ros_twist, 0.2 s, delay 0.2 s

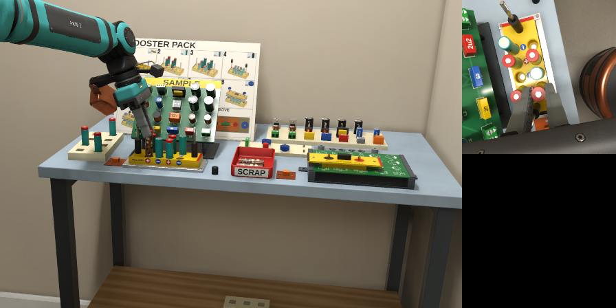R 550 -204 941, -1 -34 -94, -100 2 0, 18. Camera -696 -525 1312, 94 9 -32, 10 -99 3

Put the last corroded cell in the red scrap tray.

twist: {linear: {x: -0.050, y: -0.119, z: 0.093}, angular: {x: 0.35, y: -0.01, z: 0.00}}
gripper: {position: 0.016}
